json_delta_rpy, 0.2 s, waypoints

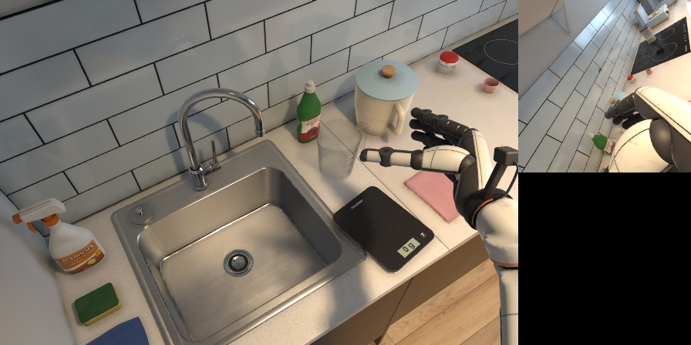R 200 -424 1343, 86 -45 -25, -50 -85 -19, 136, tips 21 -16 175, 30 149 177, 6 149 178, -18 150 173, -40 147 146. Camera 274 123 1895, 20 -59 -78, -97 -25 -6

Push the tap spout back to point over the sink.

{"arm": {"position": {"x": 75.7, "y": -52.7, "z": 0.0}, "rotation": {"roll": 0.2, "pitch": 10.2, "yaw": 9.3}, "thumb": {"thumb_x": 0.0, "thumb_y": 0.1, "thumb_z": 0.0}, "index": {"index_x": 0.0, "index_y": -0.1, "index_z": 0.0}, "middle": {"middle_x": 0.0, "middle_y": -0.1, "middle_z": 0.0}, "ring": {"ring_x": 0.0, "ring_y": -0.1, "ring_z": 0.0}, "little": {"little_x": 0.0, "little_y": -0.1, "little_z": 0.0}}}
